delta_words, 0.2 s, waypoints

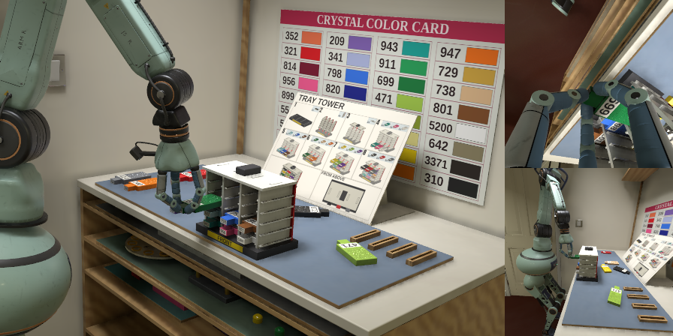R -130 430 1251, 9 99 8, 71 -12 70, 14, tips 0 -9 142, 17 6 145, -16 6 145. Base. Camera 527, 1 26 97, 100 -5 0

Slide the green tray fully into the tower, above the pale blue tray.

R right 8 away 14 tipaway 1 cw 3 close 14t500506497i472493483m527492483
